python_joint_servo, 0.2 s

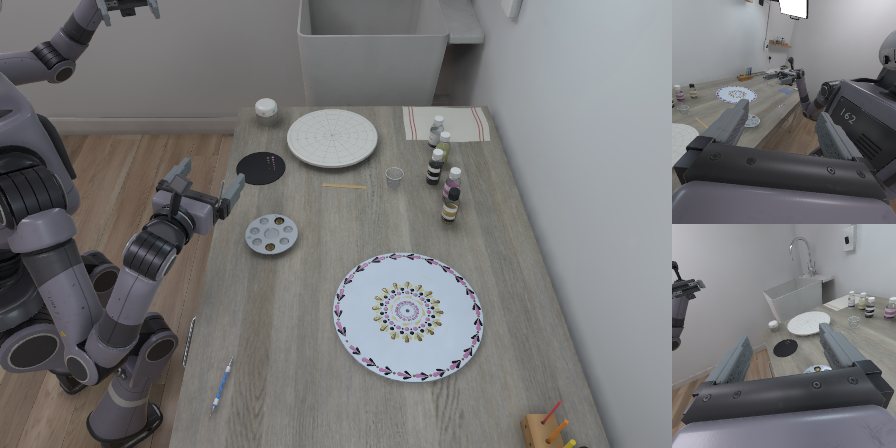R joints -15 28 71 137 -74 78 -19, 308 -391 277, 87 48 -10, 47 -88 -11, 94. L joints 65 19 -23 81 -54 88 -42, 443 62 377, -34 -94 -7, -94 34 5, 94. Torso joints 274. Camera -7 -1014 882, 48 47 -74, 70 -71 0
right.servo_j([-0.255, 0.490, 1.236, 2.392, -1.292, 1.366, -0.323])
right.gripper.move(0.094)
left.servo_j([1.132, 0.330, -0.405, 1.409, -0.950, 1.542, -0.738])
left.gripper.move(0.094)
torso.move(0.274)

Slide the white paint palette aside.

right.servo_j([-0.294, 0.542, 1.175, 2.388, -1.387, 1.316, -0.092])
